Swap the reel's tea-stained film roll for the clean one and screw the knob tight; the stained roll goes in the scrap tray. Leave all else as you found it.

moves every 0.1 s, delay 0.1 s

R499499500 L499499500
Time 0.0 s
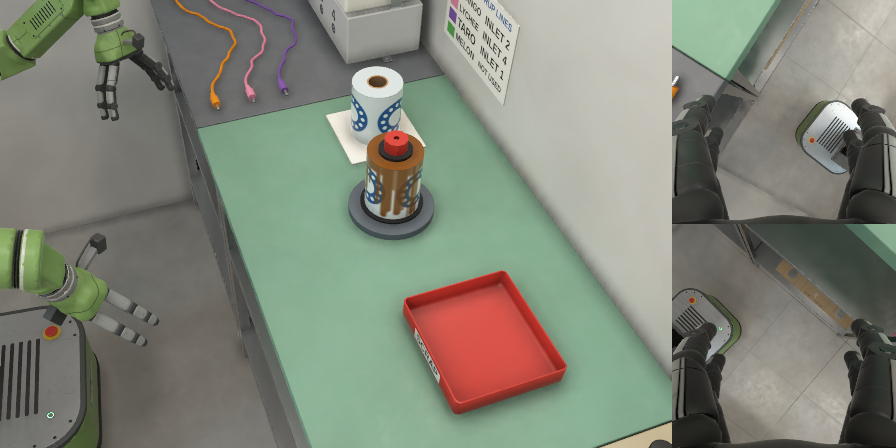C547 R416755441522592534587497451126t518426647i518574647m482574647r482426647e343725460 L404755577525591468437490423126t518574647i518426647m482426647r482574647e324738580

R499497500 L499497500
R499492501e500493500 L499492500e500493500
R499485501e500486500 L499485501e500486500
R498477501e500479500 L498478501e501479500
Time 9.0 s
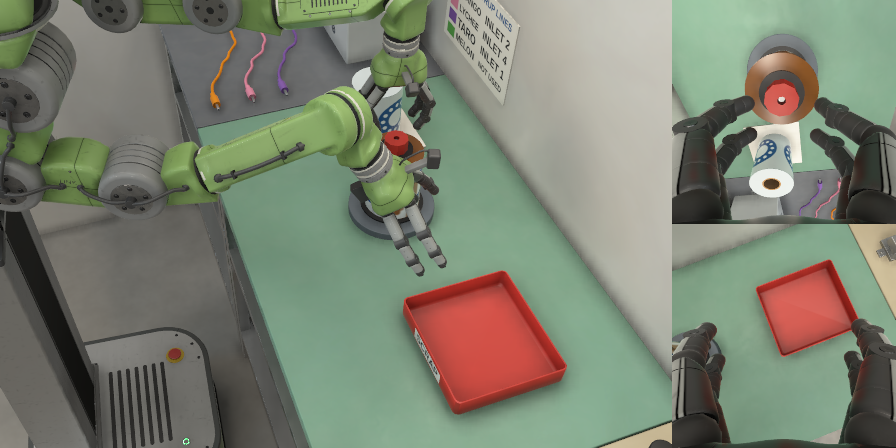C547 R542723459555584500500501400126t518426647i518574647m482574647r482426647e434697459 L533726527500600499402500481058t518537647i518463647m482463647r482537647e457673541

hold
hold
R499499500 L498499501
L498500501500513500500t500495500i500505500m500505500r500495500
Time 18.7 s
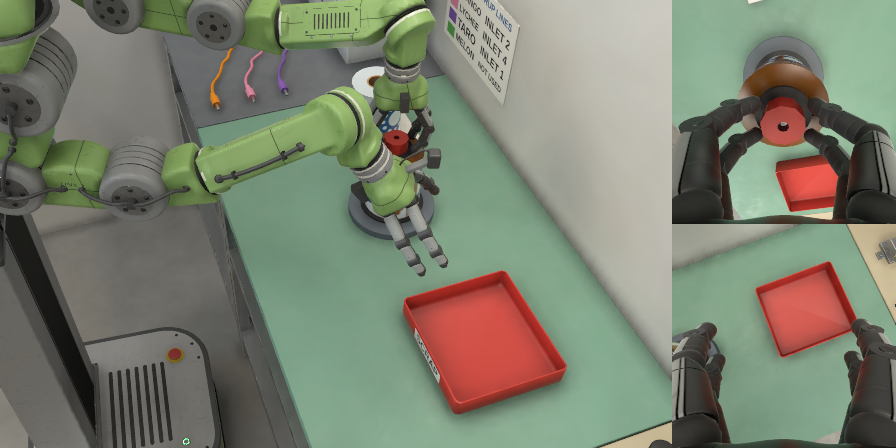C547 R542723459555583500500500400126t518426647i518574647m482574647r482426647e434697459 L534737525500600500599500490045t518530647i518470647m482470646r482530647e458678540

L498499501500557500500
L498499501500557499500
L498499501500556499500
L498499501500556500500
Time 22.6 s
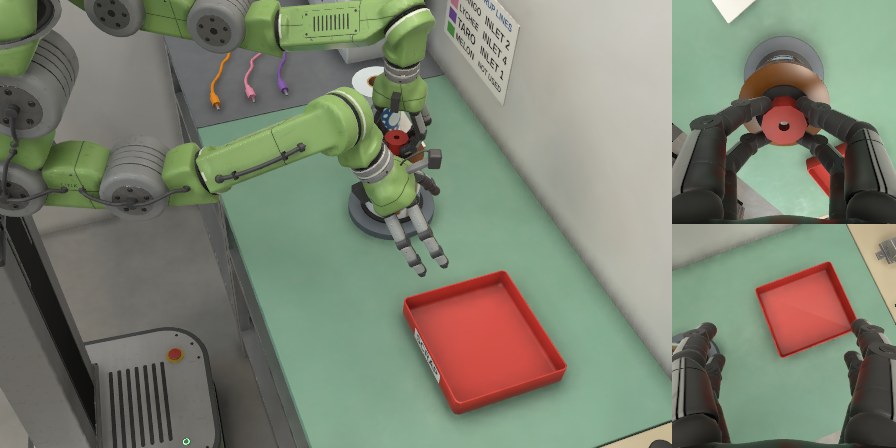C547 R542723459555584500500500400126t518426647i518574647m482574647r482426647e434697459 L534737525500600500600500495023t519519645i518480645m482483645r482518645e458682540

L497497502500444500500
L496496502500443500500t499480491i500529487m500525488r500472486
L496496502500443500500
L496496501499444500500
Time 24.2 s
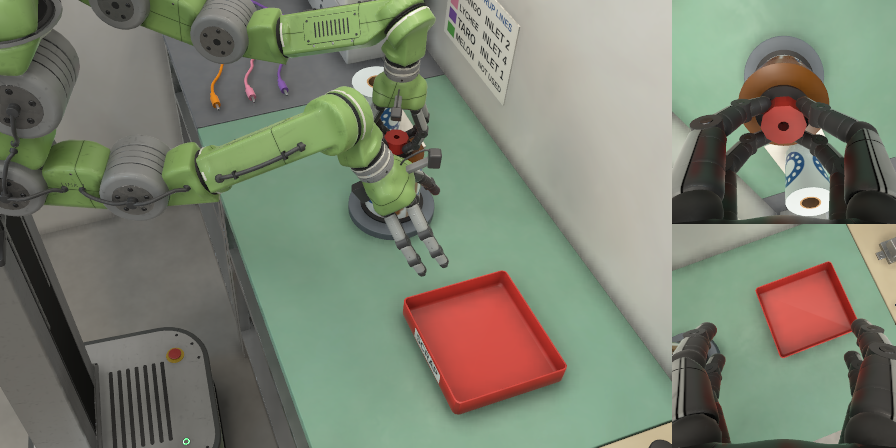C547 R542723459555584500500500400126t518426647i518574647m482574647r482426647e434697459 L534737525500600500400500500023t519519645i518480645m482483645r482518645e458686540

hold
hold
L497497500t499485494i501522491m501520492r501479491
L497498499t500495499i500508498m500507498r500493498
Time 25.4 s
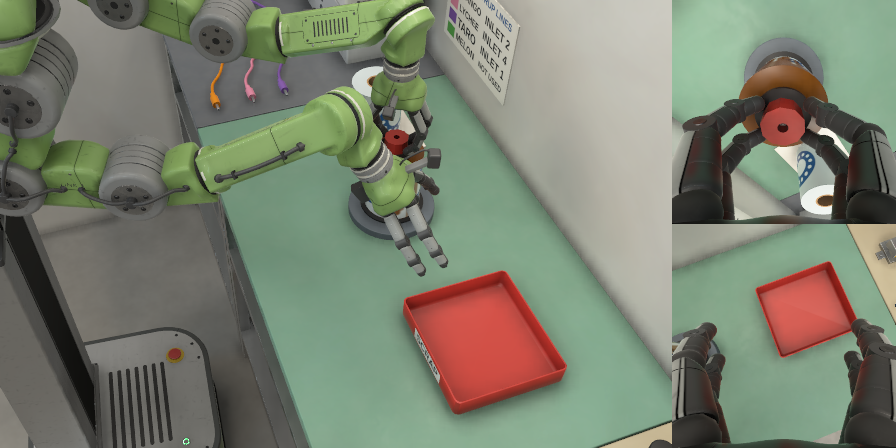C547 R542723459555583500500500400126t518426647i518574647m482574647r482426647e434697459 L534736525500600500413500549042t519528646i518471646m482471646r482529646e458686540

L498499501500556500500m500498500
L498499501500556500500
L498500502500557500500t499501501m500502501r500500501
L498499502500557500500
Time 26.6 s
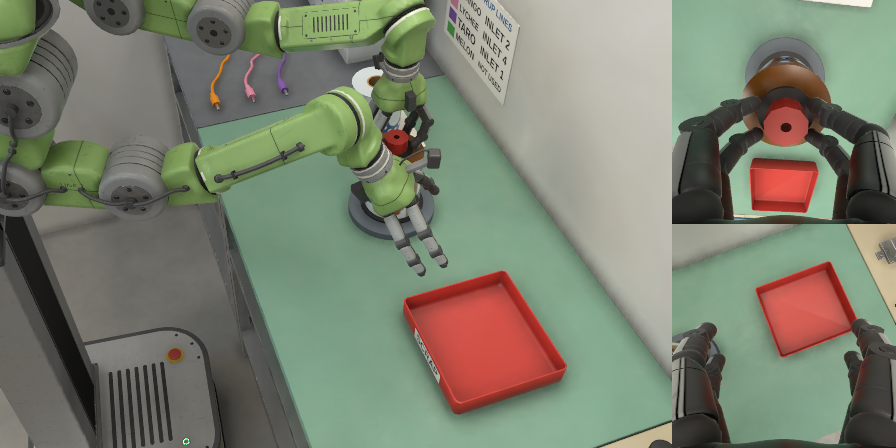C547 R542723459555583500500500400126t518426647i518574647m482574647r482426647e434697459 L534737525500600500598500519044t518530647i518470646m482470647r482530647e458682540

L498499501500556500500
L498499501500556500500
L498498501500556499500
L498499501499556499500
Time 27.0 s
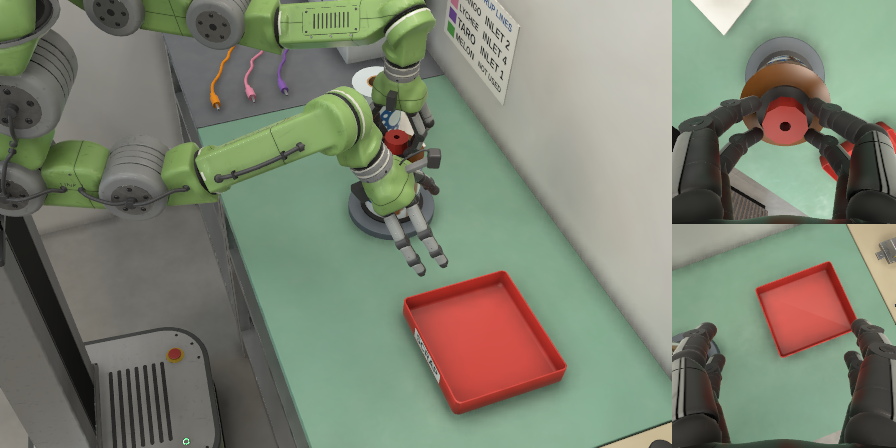C547 R542723459555583500500500400126t518426647i518574647m482574647r482426647e434697459 L534736525500600500582500443044t518530647i518470646m482470647r482530647e458679540

L497499501500556500500e501495501
L498498501500556500500
L498499501500557500500
L498499501500557500500
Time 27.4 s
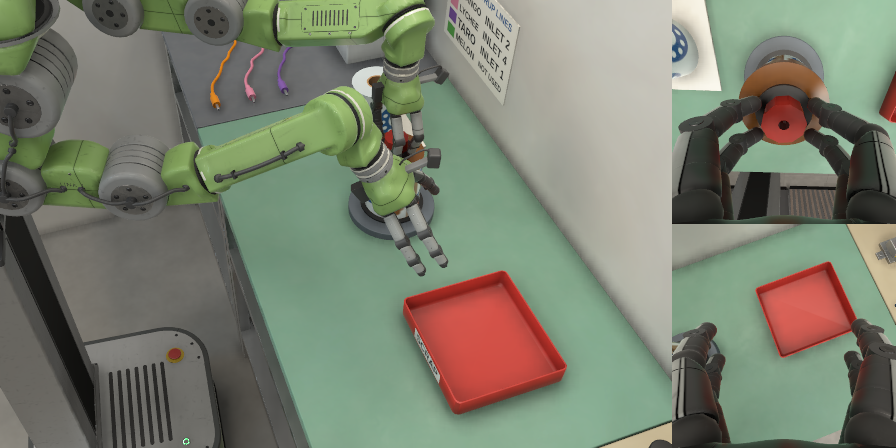C547 R542723459555583500500500400126t518426647i518574647m482574647r482426647e434697459 L534737525500600500515500401044t518530647i518470646m482470647r482530647e457676540

L498499501500557500500
L498499501500553500500
L498499501500533500500
L498499501500513499500
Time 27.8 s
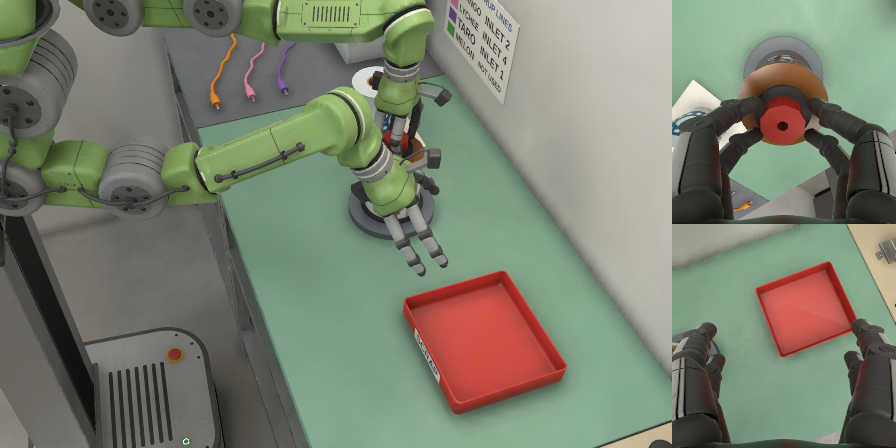C547 R542723459555583500500500400126t518426647i518574647m482574647r482426647e434697459 L534737525500600500449500414044t518530647i518470646m482470647r482530647e458673540

hold
hold
Lt500496500i500502501m500503500r500497500e504507500
L499499501499499500500t500491500i500508501m500509500r500491500
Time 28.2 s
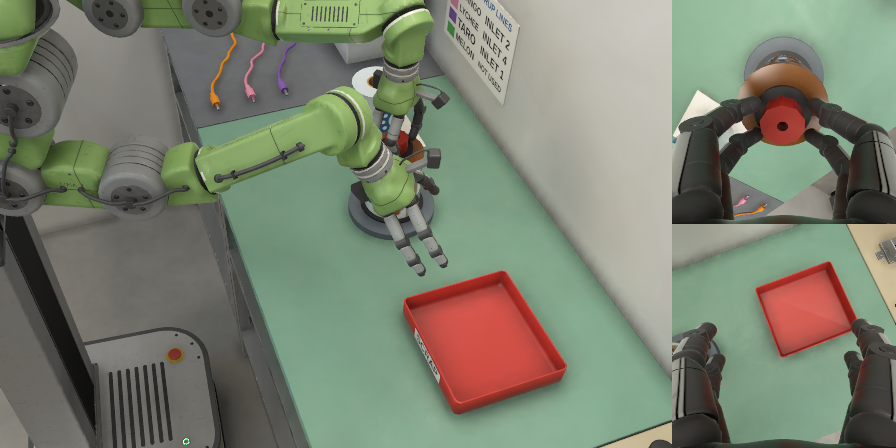C547 R542723459555583500500500400126t518426647i518574647m482574647r482426647e434697459 L534737525500600500447500415043t518530647i518470646m482471647r482530647e457674540

L499499501499498500500t500488500i500512500m500511500r500488500
L498498501500498500500t500493498i500511497m500511497r500489497
L498499501500497500500t500499500i500502500m500501500r500498500
L498499501500493500500t500495498i500505498m500506498r500495498
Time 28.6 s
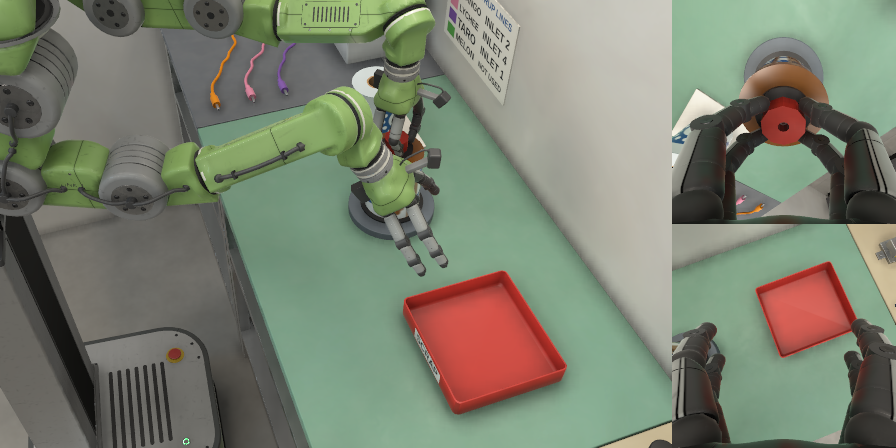C547 R542723459555584500500500400126t518426647i518574647m482574647r482426647e434697459 L534737525500600500450500414028t518522647i518478646m482478646r482520646e458674540

L497498501500475500500t500486496i500517495m500517495r500484495
L497498501500456500500t500479492i500527489m500528489r500474489
L498498501500446500500i500525489m500525489r500476490
L498498501500444500500i500525489m500525489
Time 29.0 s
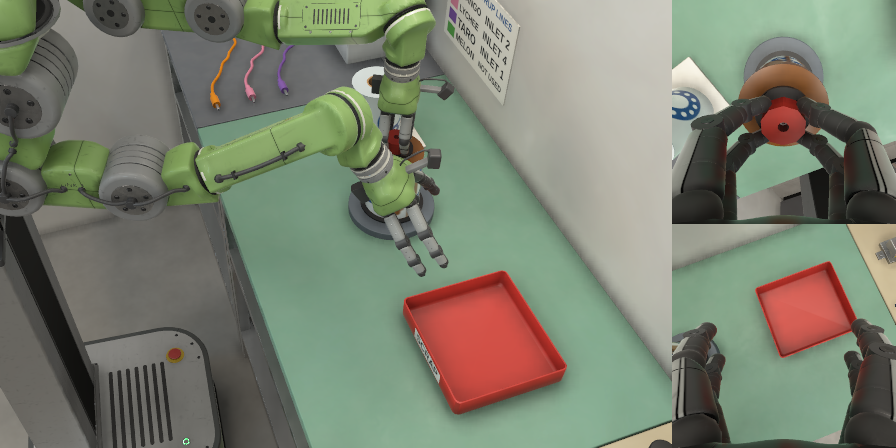C547 R542723459555584500500500400126t518426647i518574647m482574647r482426647e434697459 L534737525500600500500500400023t519519646i518480646m482481646r482518646e458677540

L497498501500444500500i500524490m500523490
L497497501500443500500
L497497501500443500500t499484493i500522491m500521491r500479491
L497497501500443500500t499485494i500521492m500520492r500480492
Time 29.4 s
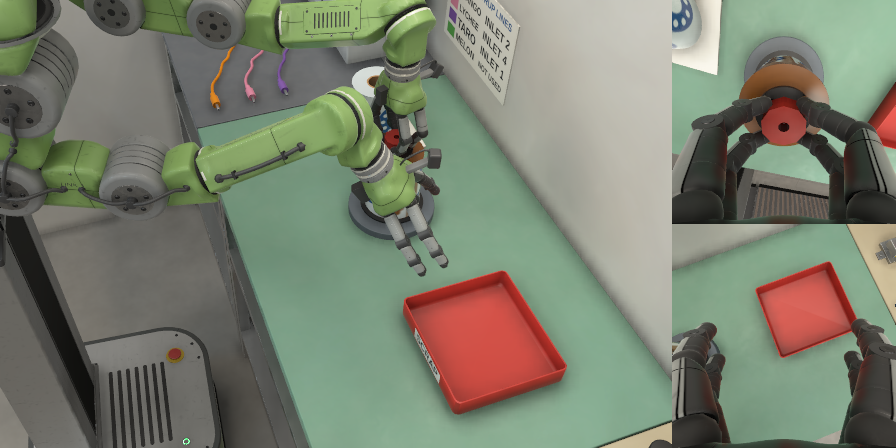C547 R542723459555584500500500400126t518426647i518574647m482574647r482426647e434697459 L534737525500600500572500431022t519519646i518481646m482481646r482518646e458680540

L497497501500443500500i500520492m500519492r500481492
L497497501500444500500m500519493r500482493
L497497501500444500500t500486495m500518493
L497497501500444500500i500519493
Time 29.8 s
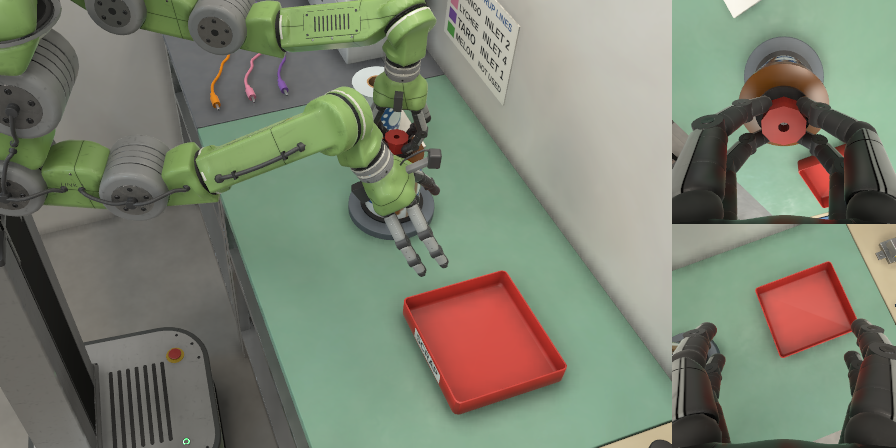C547 R542723459555584500500500400126t518426647i518574647m482574647r482426647e434697459 L534737525500600500600500505023t519519646i518481646m482481646r482518646e458683540

L497497501500443500500
L497497501500443500500t499486495
L497497501500443500500
L497496501500443500500t499487495i501518493m501517493r501483493
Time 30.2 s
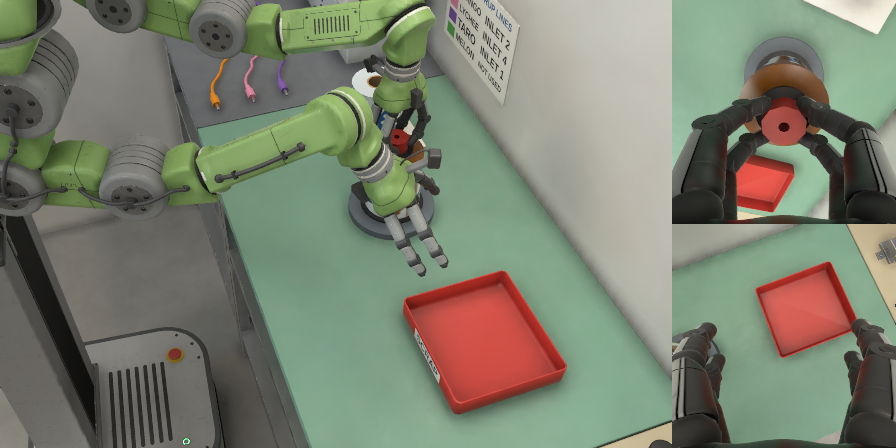C547 R542723459555584500500500400126t518426647i518574647m482574647r482426647e434697459 L534736525500600500565500576022t519519646i518481646m482481646r482518646e458684540

L497496500500443500500m501516494r501484494
L497496500500443500500i501517494m501516494r501484494
L497496501499444500500i501517494m501516494r501484494
L497496501499444500500i501517494m501516494r501484494
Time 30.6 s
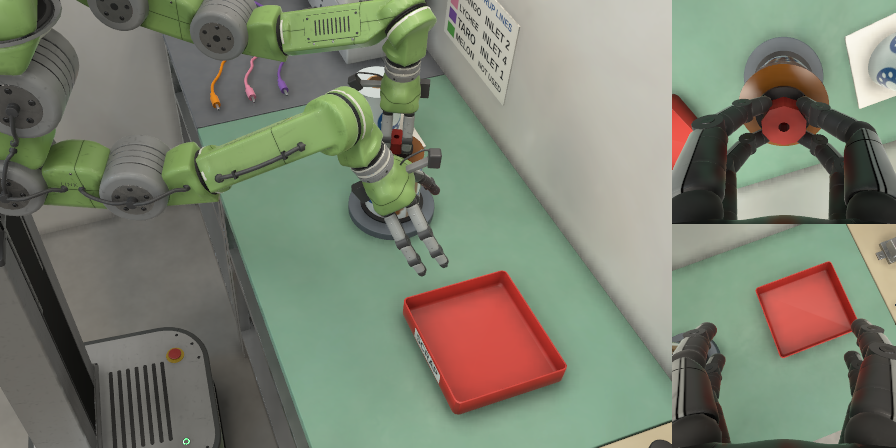C547 R542723459555584500500500400126t518426647i518574647m482574647r482426647e434697459 L534736525500600500490500600023t519519646i518480646m482481646r482519646e458685540

L497496500500444500500
L497496500500443500500
L497496500500443500500
L497496500500443500500
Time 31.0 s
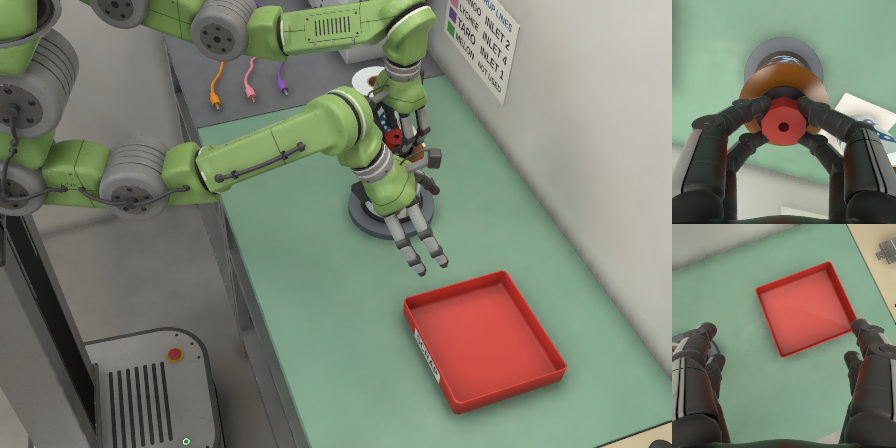C547 R542723459555584500500500400126t518426647i518574647m482574647r482426647e434697459 L534736525500600500421500562023t519519646i518480646m482481646r482518646e459685540

L497496500500444499500t499488496i501517494m501516494r501484494
L497495500500447499500
L497495500499466500500
L497496500499487500500i501516494m501516494r501485495
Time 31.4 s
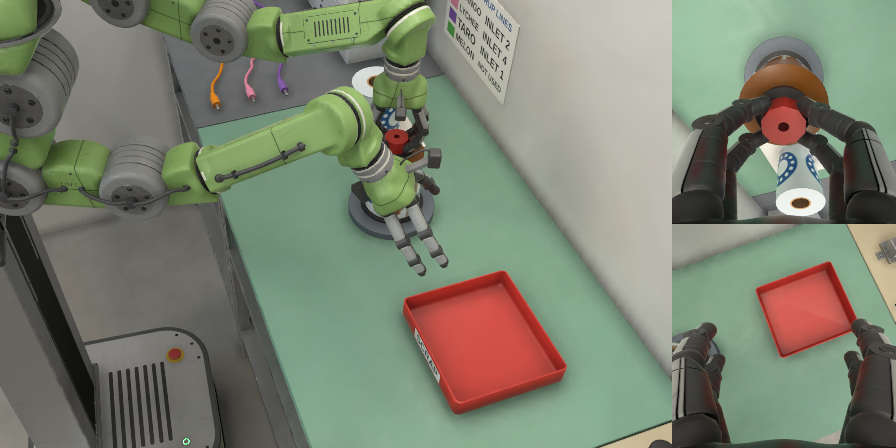C547 R542723459555584500500500400126t518426647i518574647m482574647r482426647e434697459 L534736525500600500400500497023t519519647i518480646m482481646r482518646e459686540

Lt499489496i501516494m501515494r501486495
Li501515495m501514495r501487495
Lt499492497i501511496m501511496r501490496
L497497500t500497499i500504499m500504499r500497499
L498499500500501500500t500501500i500499500m500499500r500501500
L498499500500502500500t500501500i500499500r500501500
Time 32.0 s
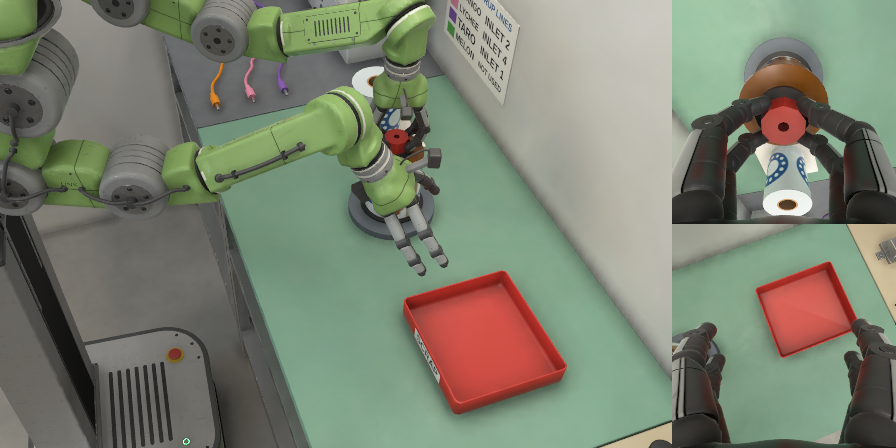C547 R542723459555584500500500400126t518426647i518574647m482574647r482426647e434697459 L534736525500600500400500495024t519520647i518479647m482480647r482519646e459686540

L497499500t500501500i500498500m500498500r500501500
L497499500500503500500t500502500i500498500m500498500r500502500
L498499500500508500500t500506500i500495500m500494500r500506500
L498500500500526500500t500511500i500490500m500490500r500511500
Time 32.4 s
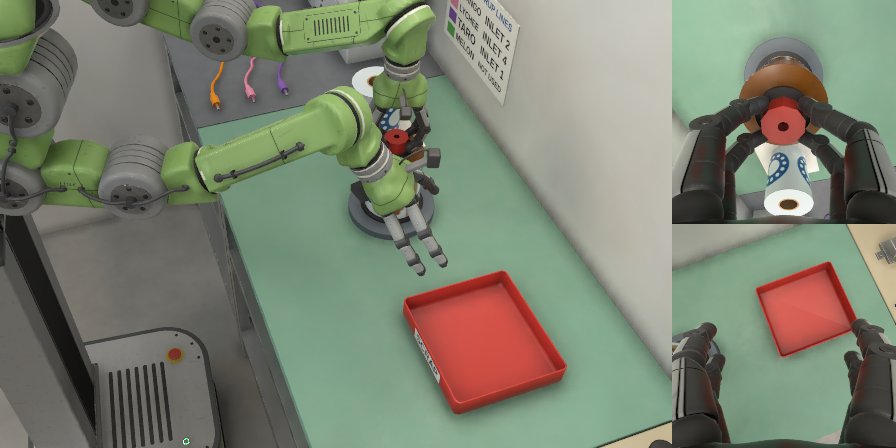C547 R542723459555583500500500400126t518426647i518574647m482574647r482426647e434697459 L534736525500600500400500499029t519522647i518477647m482477647r482521647e459685540

L497500501500545500500t499508500i500493500m500490500r500511500
L497500502500555500500t499504500m500496500r500506500
L497499502500557500500r500501500
L498499502500557500500
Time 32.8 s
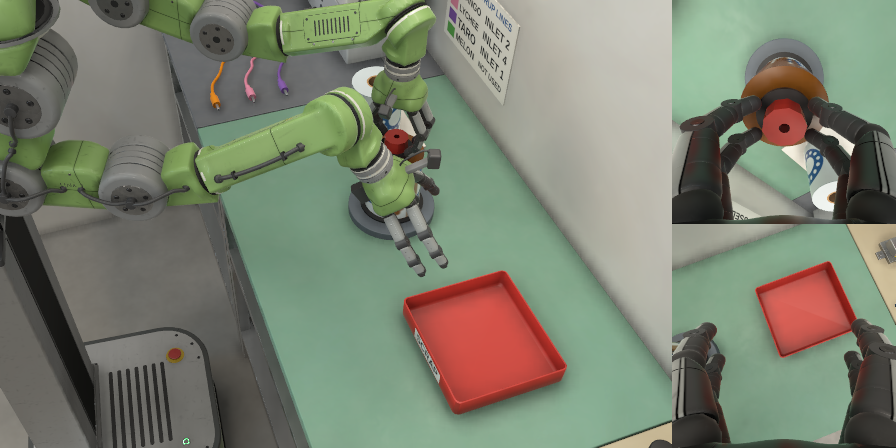C547 R542723459555583500500500400126t518426647i518574647m482574647r482426647e434697459 L534736525500600500418500558045t518531647i518470647m482469647r482532647e459685540

L498499501500556499500
L498499501500556499500r500499500
L497500501500557500500
L498499501500557500500
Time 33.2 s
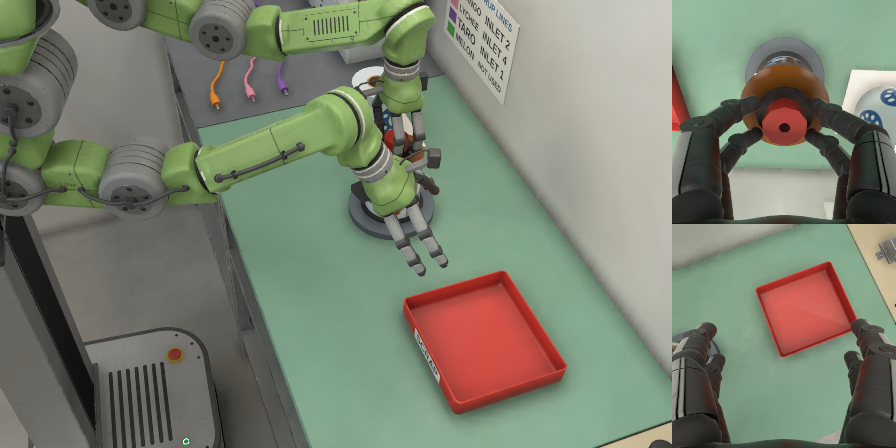C547 R542723459555583500500500400126t518426647i518574647m482574647r482426647e434697459 L534736525500600500485500599045t518531647i518470647m482469647r482530647e458685540

L498499501500556500500
L498499501500556500500
L497499501500557500500
L497499501500557499500
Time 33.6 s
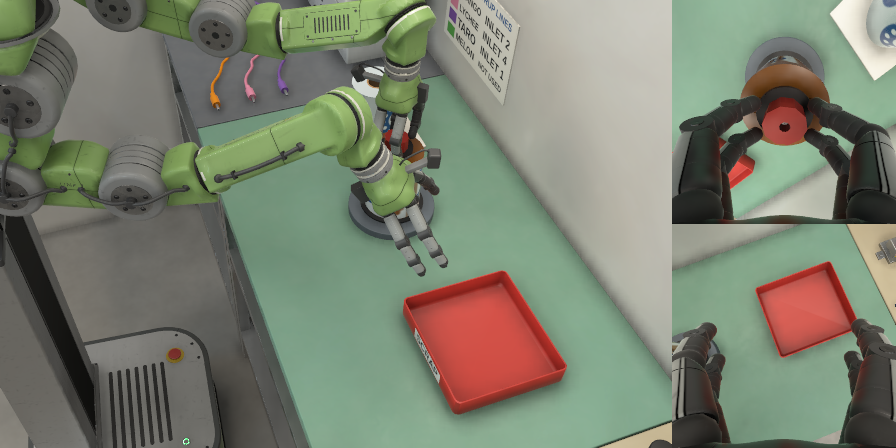C547 R542723459555583500500500400126t518426647i518574647m482574647r482426647e434697459 L534736525500600500561501579045t518531647i518470647m482469647r482530647e458683540

L498499501500557499500
L498499501500556500500
L498498501500556500500
L498498501500556499500
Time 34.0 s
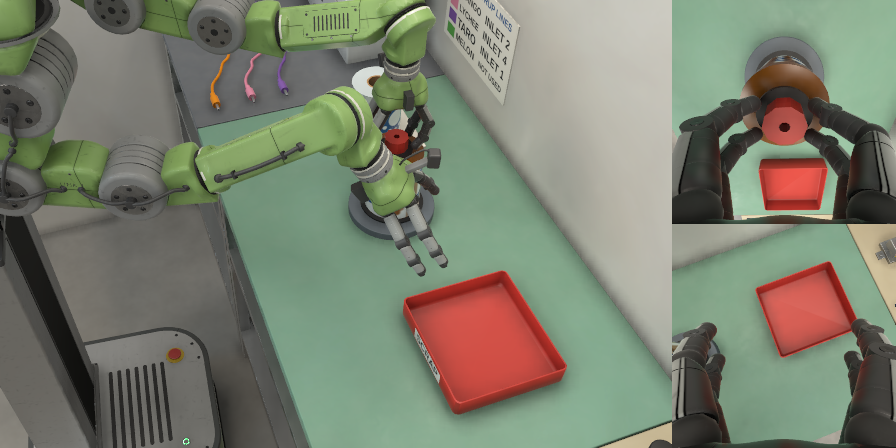C547 R542723459555583500500500400126t518426647i518574647m482574647r482426647e434697459 L534736525499600500600501510045t518531647i518470647m482469647r482530647e458681540

L498499501500557499500
L498499501500557500500
L498499501500556500500
L498499501500556499500
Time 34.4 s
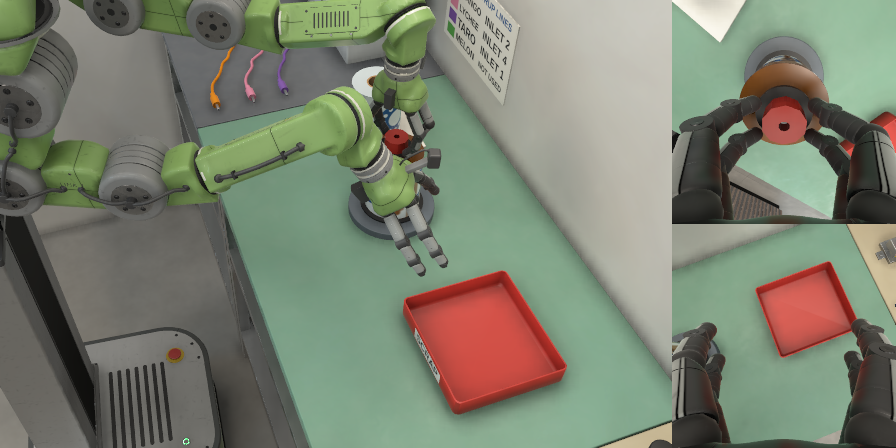C547 R542723459555583500500500400126t518426647i518574647m482574647r482426647e434697459 L534736525499600500576500435045t518531647i518470647m482469647r482530647e458678540

L497499501500556499500
L497499501500557500500
L498499501500556500500
L499499501500556500500
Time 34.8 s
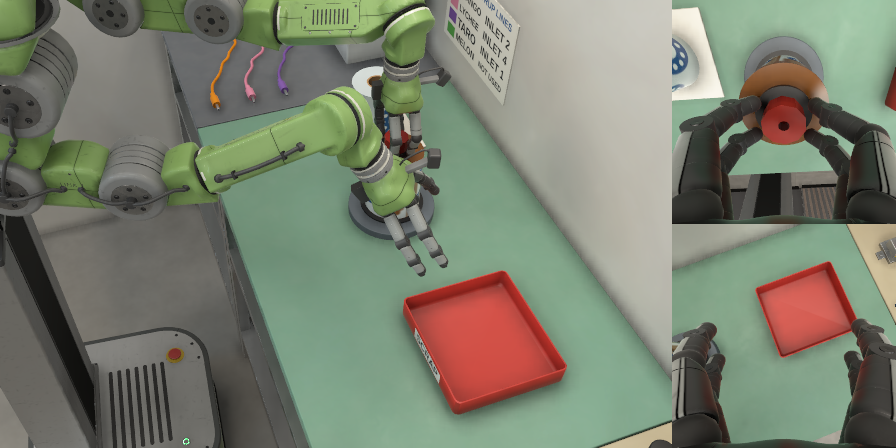C547 R542723459555583500500500400126t518426647i518574647m482574647r482426647e434697459 L534736525500600500505500400045t518531647i518470647m482469647r482530647e458675540

L498499501500553500500
L498498501500534500500
L498499501500513500500
Le500513500
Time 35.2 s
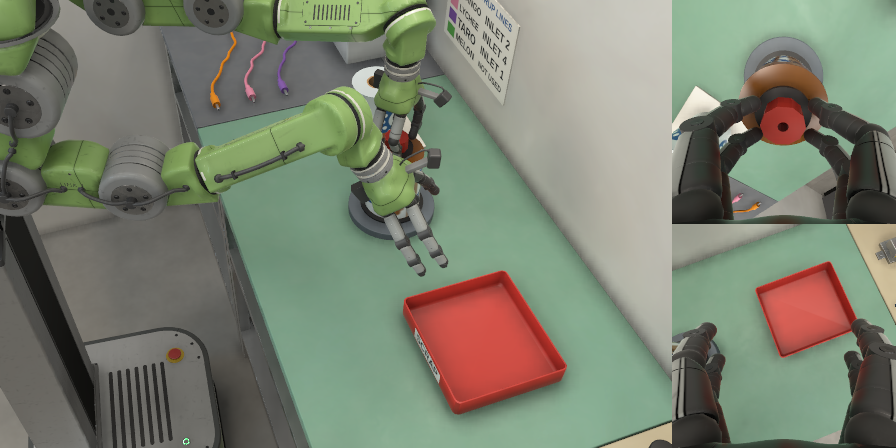C547 R542723459555583500500500400126t518426647i518574647m482574647r482426647e434697459 L534736525500600500448500415045t518531647i518470647m482469647r482530647e458672540

Le500514501
hold
hold
Lt500496500i500503500m500504500r500497500
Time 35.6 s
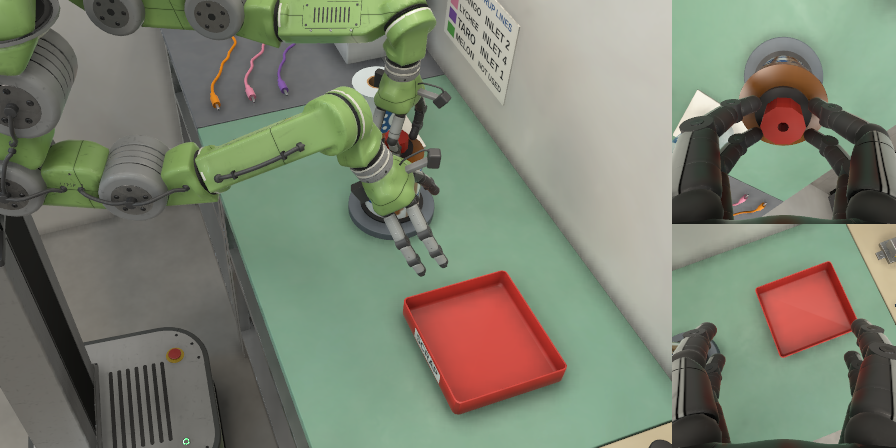C547 R542723459555583500500500400126t518426647i518574647m482574647r482426647e434697459 L534736525500600500447500415045t518531647i518470647m482469647r482530647e458675540

Lt500491500i500509500m500509500r500492500
L498499501500499499500t500493500i500506500m500506500r500494500
L498499501500498499500t500492498i500512497m500512497r500488497
L498500501500497500500t500497500i500502500m500503500r500498500
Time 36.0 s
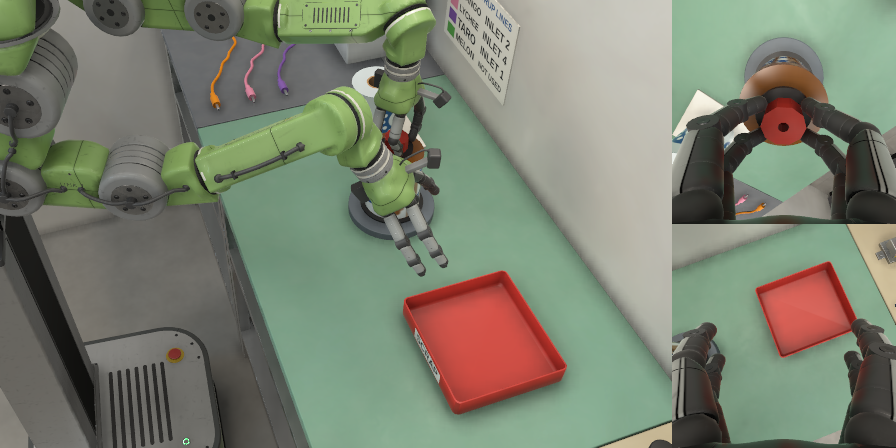C547 R542723459555583500500500400126t518426647i518574647m482574647r482426647e434697459 L534736525500600500449500414030t518522647i518477647m482477647r482523646e458675540

L498499501499493500500t500496500i500505500m500505500r500496500
L498499501499475500500t500495499i500507498m500508498r500494499
L497499501500456500500t500485494i500521492m500523491r500479492
L497499501500446500500t500477489i500531484m500534483r500468484
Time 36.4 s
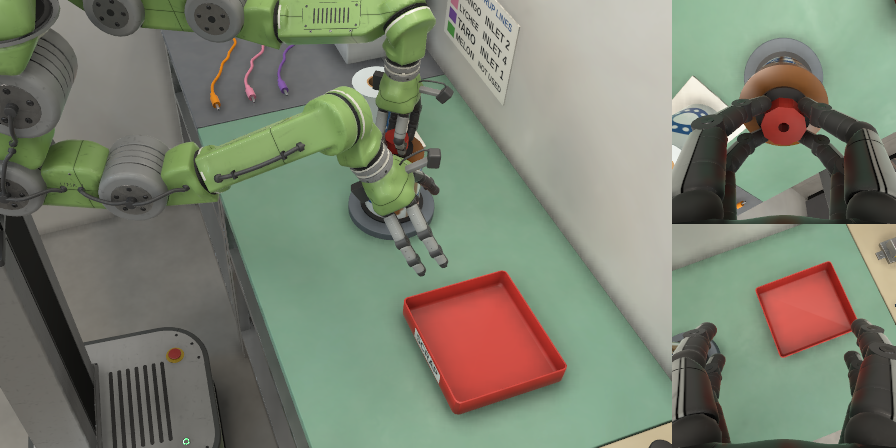C547 R542723459555583500500500400126t518426647i518574647m482574647r482426647e434697459 L534736525500600500480500402023t518520646i518481646m482480646r482520646e458677540

L498499500500443500500t500480491i500528487m500530486r500472487
L498498500500443500500t500482492i500526488m500527487r500475488
L497497500500444500500i500525489m500526488r500476489
L498497500500443500500t500483493i500524489
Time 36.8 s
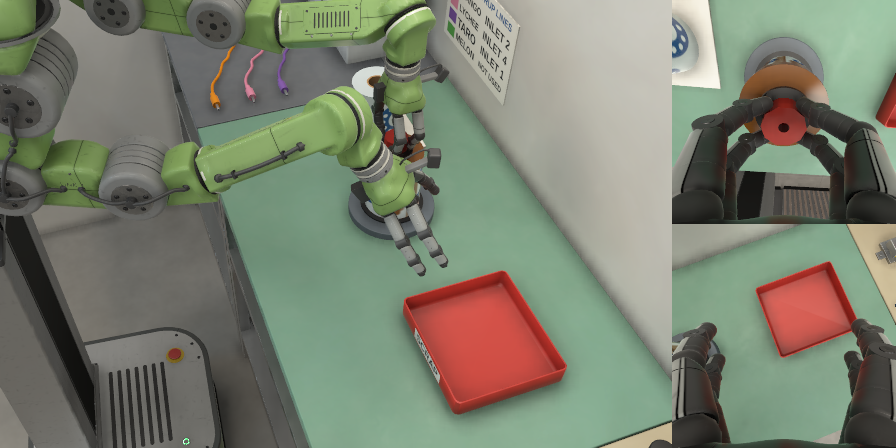C547 R542723459555583500500500400126t518426647i518574647m482574647r482426647e434697459 L534736525500600500557500418021t519519646i518482645m482481646r482518645e458680540

L498497500500443500500
L497497500500444500500
L497497500500443499500
L498497500500443500500
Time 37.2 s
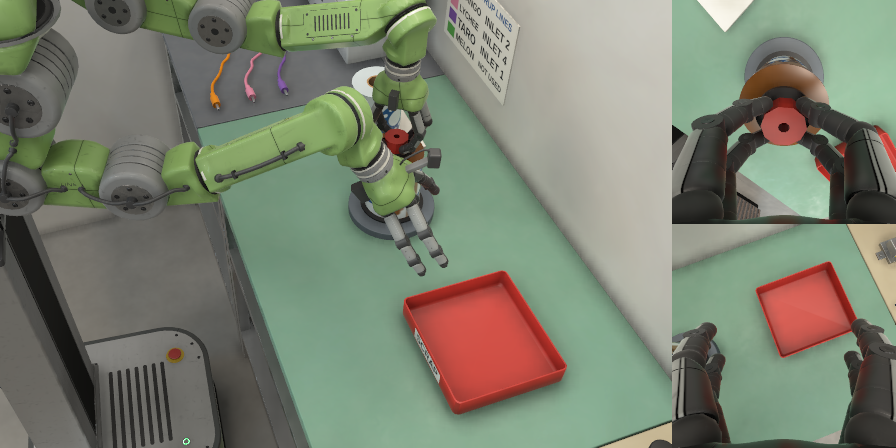C547 R542723459555584500500500400126t518426647i518574647m482574647r482426647e434697459 L534736525500600500599500485021t519519646i518482645m482481646r482518645e458682540

L498497500500444500500
L498497500500444500500
L498497500500443500500
L498496500499443500500
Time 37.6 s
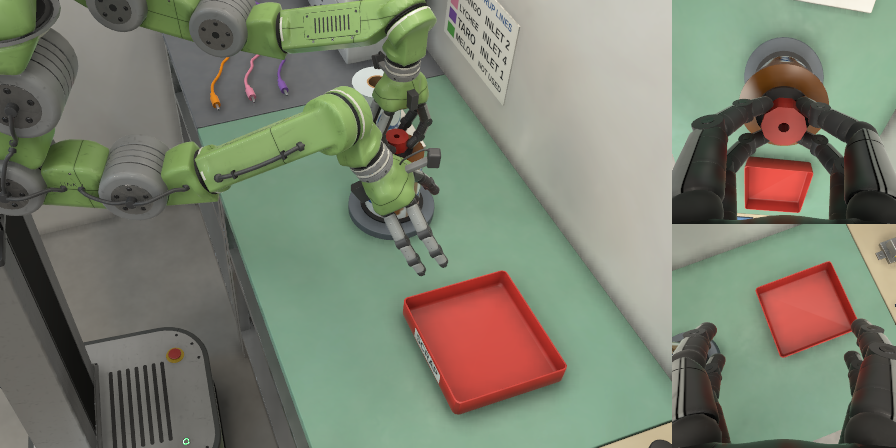C547 R542723459555583500500500400126t518426647i518574647m482574647r482426647e434697459 L534736525500600500579500561021t519519646i518482645m482481646r482518645e459683540

L498496500500443499500
L498496500500444500500
L498496500500444500500
L498496500499443500500t499483493i501523490m501525488r501476489
